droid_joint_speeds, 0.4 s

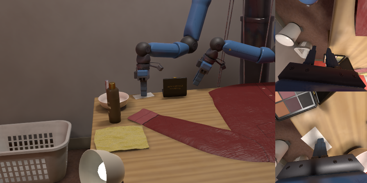R joints 14 15 89 9 -95 48, 558 -303 14, 19 10 -98, 85 47 22, 0. L joints -54 -4 112 3 -80 -6, 322 -137 32, 23 -41 -88, 87 50 0, 34. Torso joints 645. Camera 2006 816 741, -73 -58 -36, -61 79 -6

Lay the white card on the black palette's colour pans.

[0.06, -0.08, 0.12, -0.01, -0.03, 0.07, 1.00, 0.00, 0.00, 0.00, 0.00, 0.00, 0.00, 0.63, 0.000]
